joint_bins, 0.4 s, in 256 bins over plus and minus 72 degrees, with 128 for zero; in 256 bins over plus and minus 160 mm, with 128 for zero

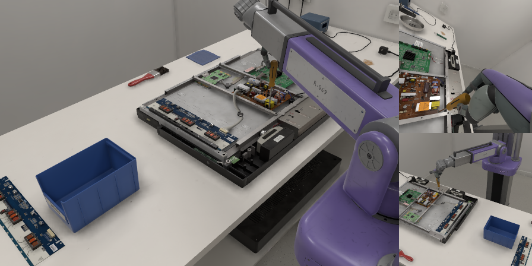R joints 23 96 145 -37 -102 97, 571 -342 1050, 0 0 -100, -59 -81 0, 2, tips 15 30 121, 16 62 122, 7 32 70, -8 29 64, -17 31 57. Torso joints 688. Camera -45 626 1596, 57 -56 -59, -71 -70 -2

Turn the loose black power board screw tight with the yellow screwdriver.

134 129 64 142 175 58 0 128 128 128 128 128 128 128 128 128 128 128 128 128 128 128 128
